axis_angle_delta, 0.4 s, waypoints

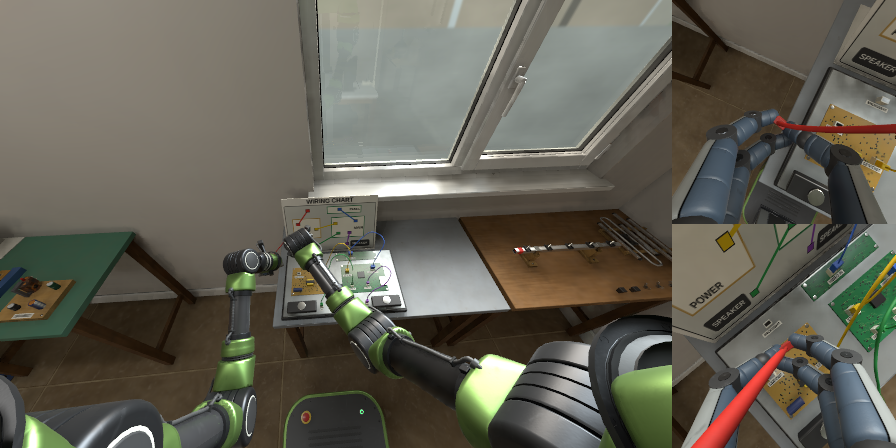R 646 69 901, 28 -30 -91, -58 -81 9, 0, tips 0 -8 144, 12 13 147, -12 -4 141. L 575 216 913, 34 21 -91, 35 -93 -9, 0, tips 0 7 142, 12 -14 148, -12 4 141. Base. Camera 113 -5 1668, 67 -5 -74, -7 -100 0

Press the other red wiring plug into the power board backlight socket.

right position: 2.4 -0.2 -5.5; rotation: 0.64 -0.77 0.02 0.7; thumb: 0.0 2.2 -1.2; index: 0.0 -3.5 -2.2; middle: 0.0 -1.1 -0.7
left position: 1.7 0.1 -0.6; rotation: -0.25 -0.96 -0.16 0.2; thumb: 0.0 -2.4 -1.5; index: 0.0 2.9 -1.4; middle: 0.0 1.1 -0.7
base: 0.0 0.0 0.0
